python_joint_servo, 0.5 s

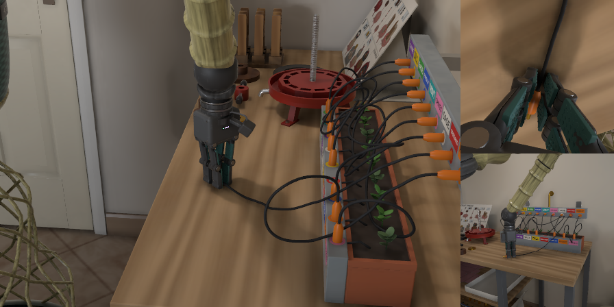R joints 114 28 32 118 -90 -40 -45, 607 -149 18, 0 0 -100, -83 -55 0, 13. Torso joints 707. Base. Camera 494 -1295 642, 11 89 -45, 99 -12 0
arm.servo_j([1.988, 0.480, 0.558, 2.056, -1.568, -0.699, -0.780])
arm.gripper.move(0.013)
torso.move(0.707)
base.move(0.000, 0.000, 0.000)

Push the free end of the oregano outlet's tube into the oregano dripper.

arm.servo_j([2.095, 0.454, 0.547, 2.089, -1.574, -0.795, -0.731])
arm.gripper.move(0.006)
torso.move(0.705)
